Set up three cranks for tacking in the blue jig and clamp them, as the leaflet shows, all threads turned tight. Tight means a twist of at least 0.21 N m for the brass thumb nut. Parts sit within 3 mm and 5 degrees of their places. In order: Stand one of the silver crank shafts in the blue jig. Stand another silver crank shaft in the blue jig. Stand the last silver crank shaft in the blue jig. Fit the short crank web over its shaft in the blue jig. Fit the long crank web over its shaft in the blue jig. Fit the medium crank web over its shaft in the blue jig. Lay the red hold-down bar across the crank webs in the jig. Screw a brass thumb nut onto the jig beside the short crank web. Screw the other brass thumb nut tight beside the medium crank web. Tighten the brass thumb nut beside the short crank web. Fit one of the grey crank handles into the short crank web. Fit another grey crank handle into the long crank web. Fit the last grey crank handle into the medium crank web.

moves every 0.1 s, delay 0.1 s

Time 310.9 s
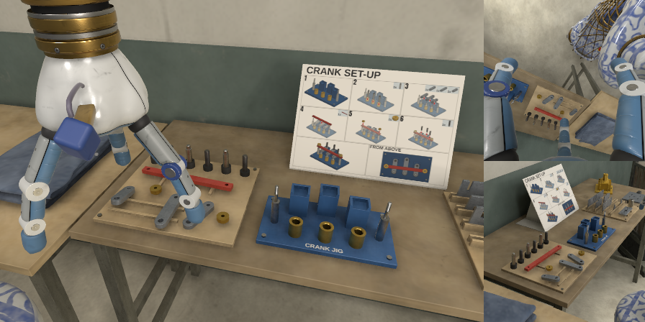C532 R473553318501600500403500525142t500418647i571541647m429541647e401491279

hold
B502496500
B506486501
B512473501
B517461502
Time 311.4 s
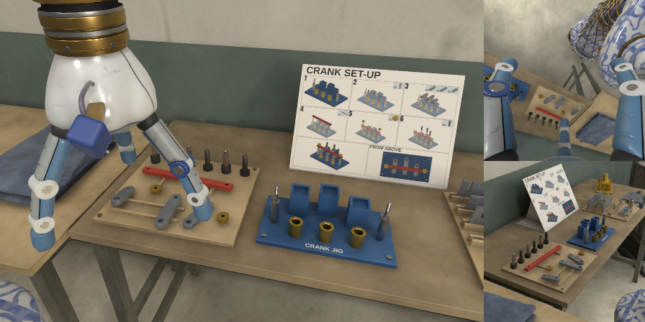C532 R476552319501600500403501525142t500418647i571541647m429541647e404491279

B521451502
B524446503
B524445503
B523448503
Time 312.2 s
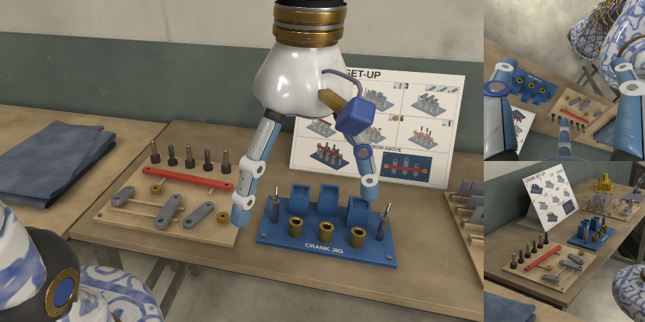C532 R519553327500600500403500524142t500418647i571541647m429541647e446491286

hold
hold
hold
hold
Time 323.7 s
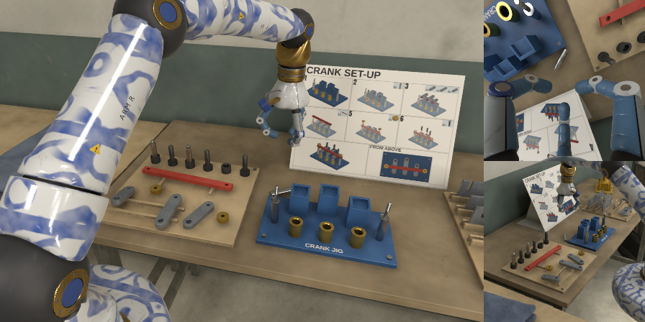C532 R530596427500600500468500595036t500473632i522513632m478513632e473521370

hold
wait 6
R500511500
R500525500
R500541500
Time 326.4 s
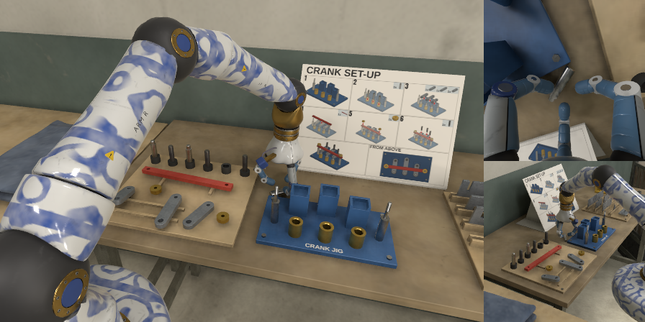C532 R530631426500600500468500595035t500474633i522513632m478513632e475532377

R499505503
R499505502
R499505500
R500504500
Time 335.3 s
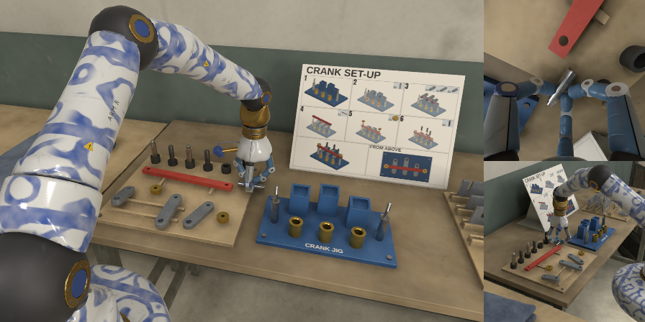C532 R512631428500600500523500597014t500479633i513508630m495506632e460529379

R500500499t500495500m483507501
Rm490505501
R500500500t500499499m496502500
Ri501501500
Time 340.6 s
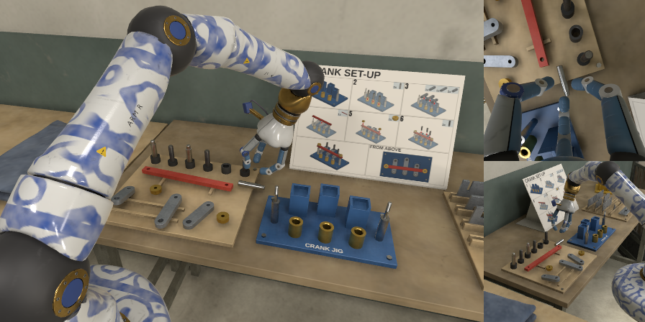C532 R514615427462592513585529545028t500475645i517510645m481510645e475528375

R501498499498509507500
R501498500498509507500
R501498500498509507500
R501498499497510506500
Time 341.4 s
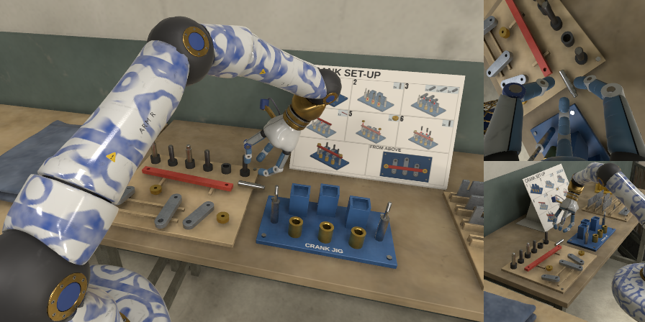C532 R514613427449584518586548517034t500475647i522513647m478512647e481531374

R501498499496509507500
R501499500496509507500
R501499499496508507500
R501498499496508507500
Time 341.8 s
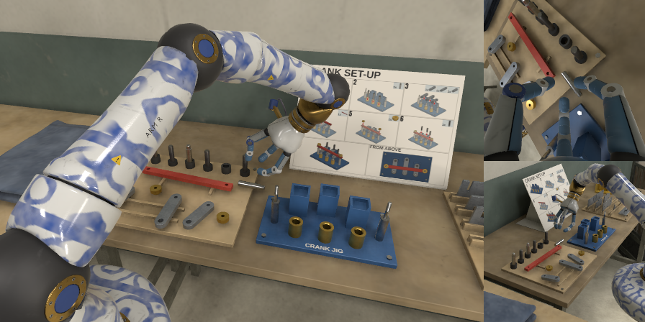C532 R515612426443580520582557502034t500475647i522513647m478512647e485534373

R501498499496508507500
R501498499496508508500
R501499499496508508500
R502499500495508507500
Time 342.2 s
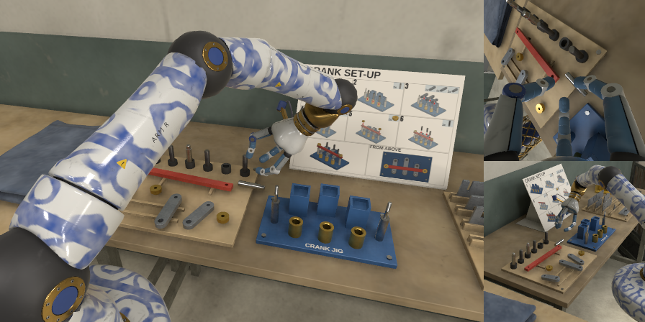C532 R515612426437575522575566489034t500475647i522513647m478512647e488536373

R501498500495508507500
R501498499496507506500
R501499499498504504500
hold
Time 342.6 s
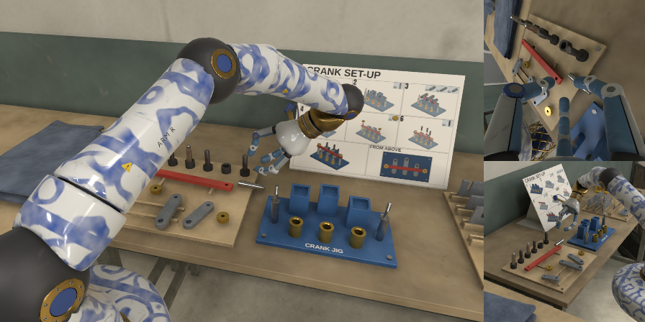C532 R515611426433571524566571476034t500475647i522513647m478512647e491538372

hold
hold
hold
R499511500
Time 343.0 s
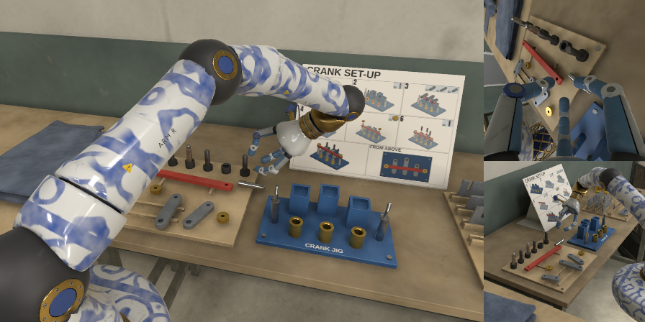C532 R515611426433570524566571476034t500475647i522513647m478512647e491539372

R499521500e500512506
R500524500
R500520500
R500511499
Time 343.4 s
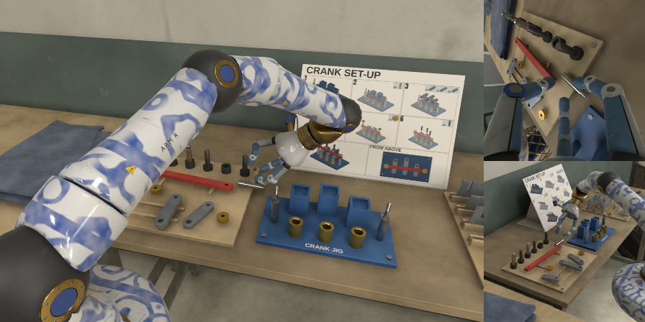C532 R515619426433570524566571476034t500475647i522513647m478512647e492543374

R500504500
hold
hold
hold
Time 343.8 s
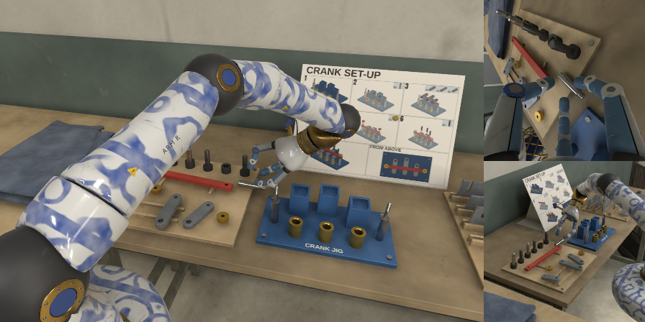C532 R515621426433570524566571476034t500475647i522513647m478512647e492544374

R500504499500497499500
R499510498500495499500
R499513499500496499500
R499512500
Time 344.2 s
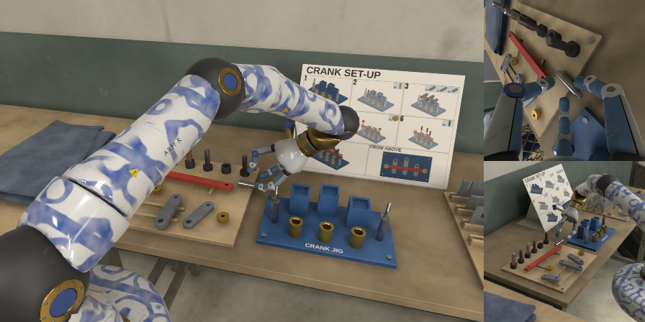C532 R515624425432571521568571479034t500475647i522513647m478512647e493546375

R500510500
R500510499
R500508499
R500506500
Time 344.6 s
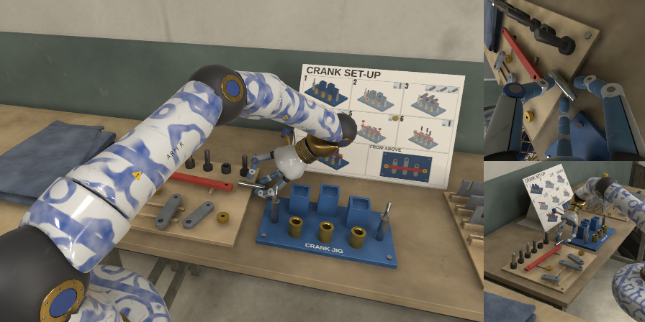C532 R515629425433571520568570480034t500475647i522513647m478512647e493549375

hold
R500501500
hold
hold
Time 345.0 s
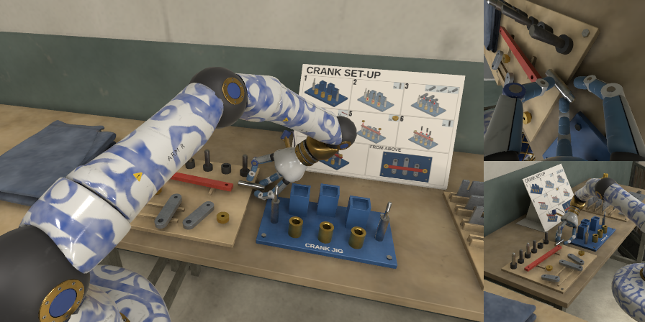C532 R515630425433571521568570480034t500475647i522513647m478512647e494550376

hold
Rt500502500i499499500m501499500
Rt500507500i494496500m506497500
Rt500512500i490494500m510494500
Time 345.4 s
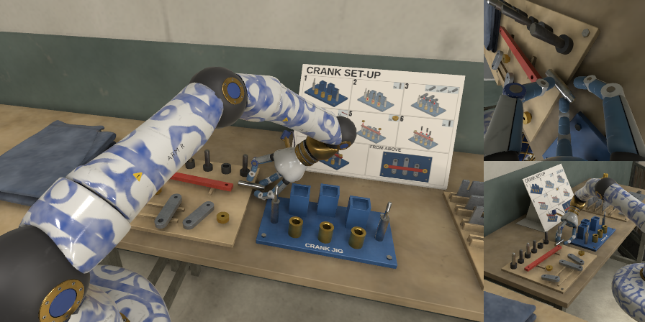C532 R515630425433571521568570480033t500476647i521512647m479512647e493550376

Rt500503499i496498499m504498499
Rt500501500i499500500m501499500
Ri496498500
Rt500504499i496498499m505498499
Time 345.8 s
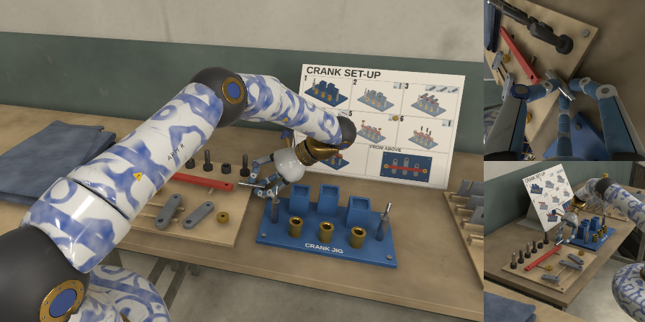C532 R515630425433571521568570480020t500482646i516509646m484509647e493550376

Rt500505498i494497497m507497497
Rt500505498m507496497
Ri494497497m507496497
hold
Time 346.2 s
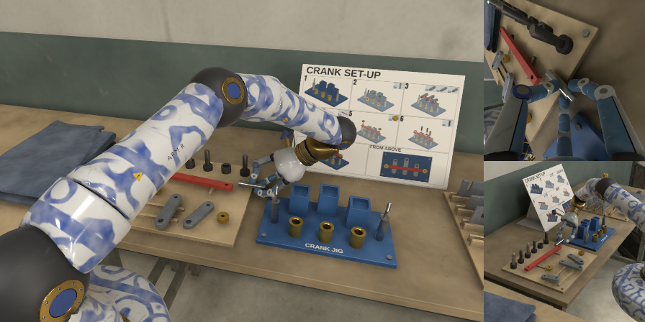C532 R515630425433571521568570480016t500484646i513508646m486508646e493550376

Rt500504499m507496497
Ri494497497
Rt500504498
Ri493497497m507496496
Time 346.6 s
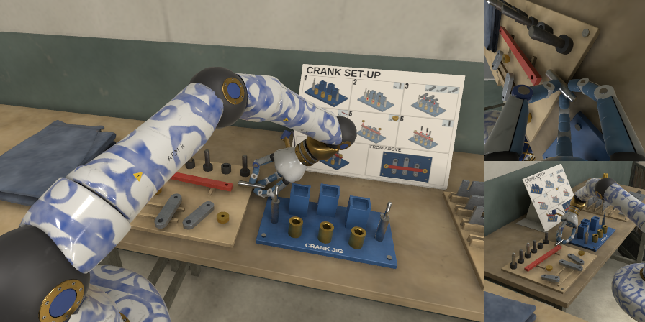C532 R515630425433571521568570480015t500485646i513508646m486508646e494550375

Rt500504498m508496496
hold
Ri493496496
Ri492496496
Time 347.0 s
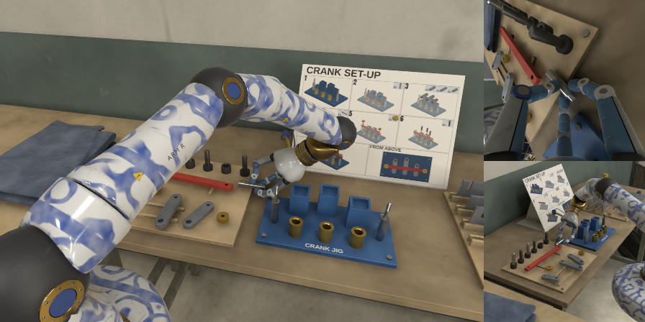C532 R515630425433571521568570480015t500485646i513508646m486508646e494550376

R500499500
R500495500t500505498m509495496
R500490500
R500488500i491497496
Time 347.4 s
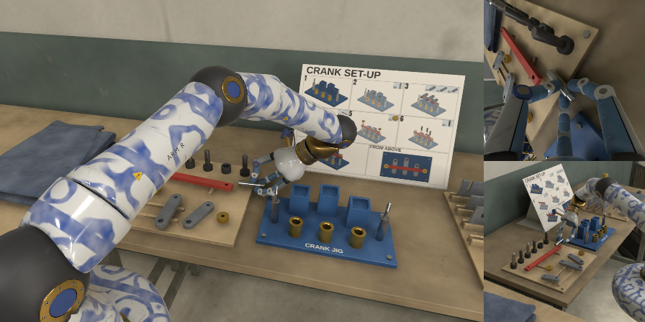C532 R515628425433571521568570480014t500486645i513507646m486507646e493549375

R500488500
R500488500t500502499i490497495m510497495
R500487500m510498495
R500487500
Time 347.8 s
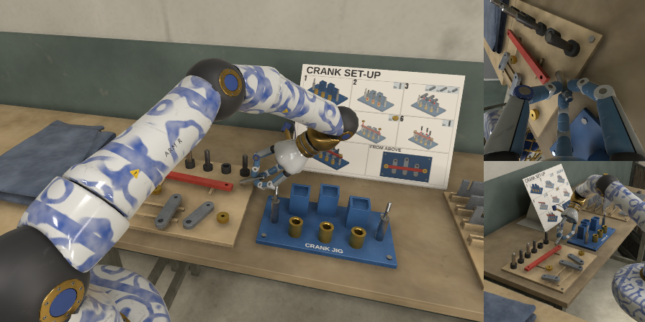C532 R515623425433571521568570480012t500488644i513507646m486506646e493546375

R500488500i490498496
R500488500500500501500
R500489499t500501500m511499495
R500493499
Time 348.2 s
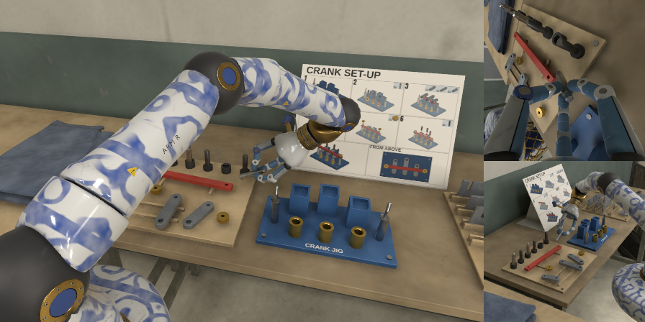C532 R515618425432571521568571479012t500488644i513507646m487506646e492543374

R500498500
hold
Rm511499495
Rt501500500
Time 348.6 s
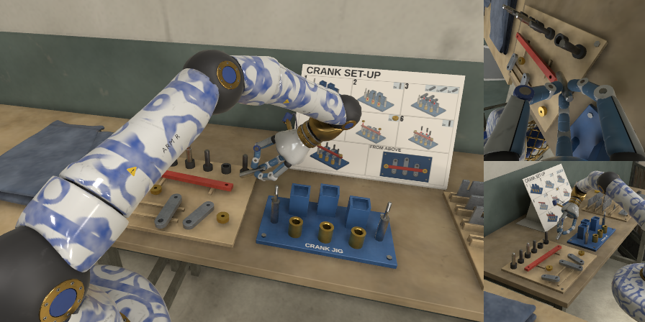C532 R515617425432571520568571479012t500488645i513507646m487507646e492543374

R500499500500500499500t500502499i486496493m513498494
R500497500498500495500t501505497i482494490m517496491
R499494500497500491500m518496491
R498491500495500486500i482494490e473480507
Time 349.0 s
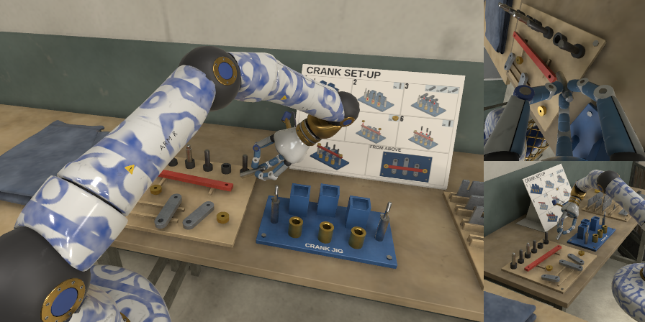C532 R515617425436574519571567478010t500489644i513507646m487507645e491541374

R498490500494500482500i482495490m518496490
R498489500493500480500t501503499
R498488500493499479500
R498489500492499479500t501503499i483496491m518496491
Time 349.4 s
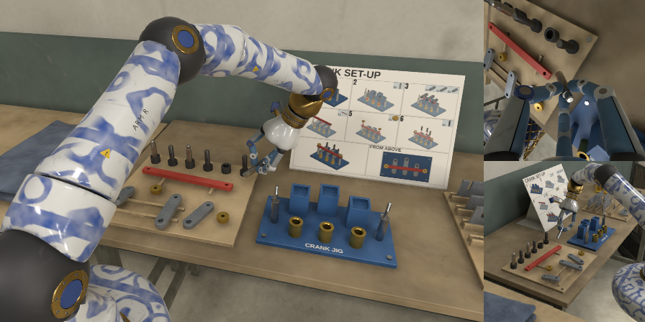C532 R515613425458590513586544474010t500489644i513507645m487507645e478532376

R498489501492500479500t501503499
R498489501493500480500
R498490500494500482500i482496490m519496490
R498493500495500485500t501502499
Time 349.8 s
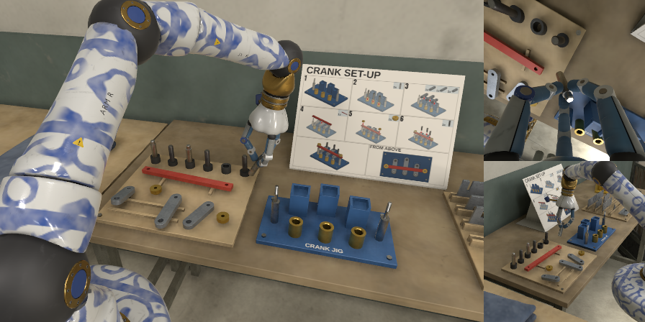C532 R515609425486599504595514471010t500489644i513507645m487507645e462525376

R499495501496500489500t501502499
Rt501502499i483496491m518497491
Rt501502499
Rt501502499i482496491m519497490
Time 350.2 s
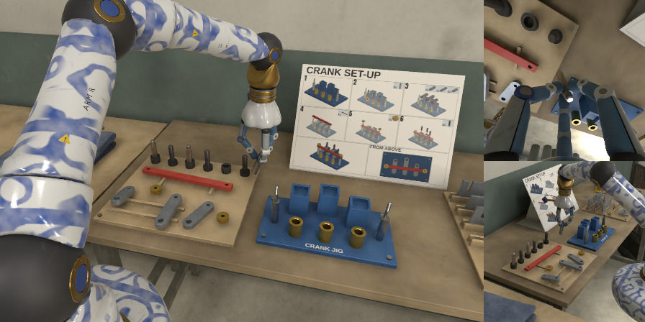C532 R515607425499600501596501471010t500489644i513507645m487507645e453523377

Rt501501499
Rt501501499i482497491
Rt501501499
Ri482497490
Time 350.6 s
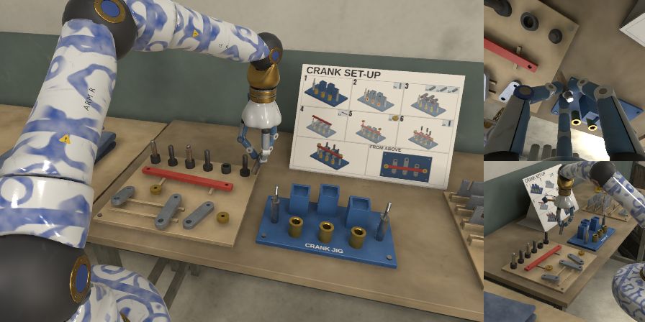C532 R515607425499600500596501471011t500489644i513507646m487507645e453523377

R500496500t501501500
R500489500t501501500e497499500
R501482498t501501500
R504478495t501501500
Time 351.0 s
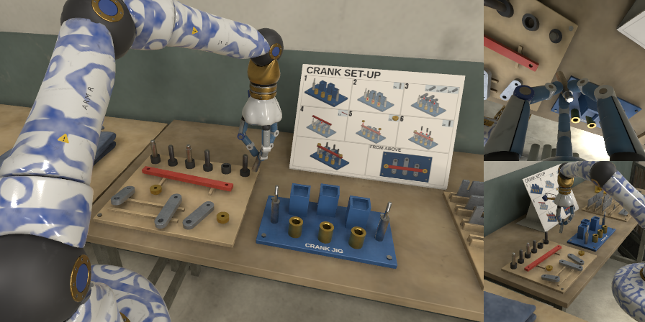C532 R515604425499600500596501471011t500489644i513507645m487507645e453523376

R512479488499500499500t501501499
R523485476499499497500t501501499i481498490
R533490466500499495500t501501500
R538495459499499494500t501501500
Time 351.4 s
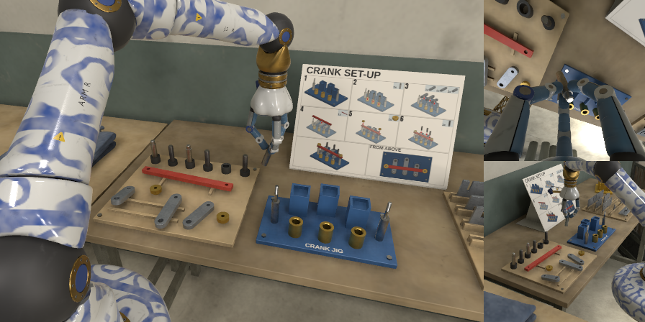C532 R522597418502600500596498472011t500489644i512507645m487507645e454520374

R539498458499499493500t501501500
R539500459499498492500t501500500e509495493
R539499459499498492500t501500500
R539500459498498491500t501500500
